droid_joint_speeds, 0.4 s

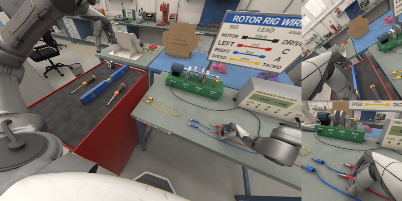R joints 44 89 -72 124 -149 25 -79, 483 -287 3, 7 50 -87, 99 -14 0, 0, tips 18 38 121, 19 61 121, 7 47 72, -11 44 64. L joints 58 79 -17 123 80 -99 52, 569 362 389, 0 0 -100, -100 0 0, 104, tips 9 10 133, 25 -112 135, 6 -113 135, -11 -113 131. Torso joints 727. Base. Camera 130 22 565, 65 19 -74, 28 -96 0

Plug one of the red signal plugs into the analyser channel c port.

[0.11, 0.27, 0.10, 0.10, 0.36, 0.14, 0.15, 1.00, -0.002, -0.017, 0.010, -0.005, 0.015, 0.012, 0.000, 0.001, -0.007, 0.000, 0.003, -0.007, -0.01, 0.01, 0.01, 0.01, 0.00, 0.00, 0.00, 0.00, 0.000, 0.000, 0.000, 0.000, 0.000, 0.000, 0.000, 0.000, 0.000, 0.000, 0.000, 0.000, 0.001, 0.000, 0.000, 0.000]
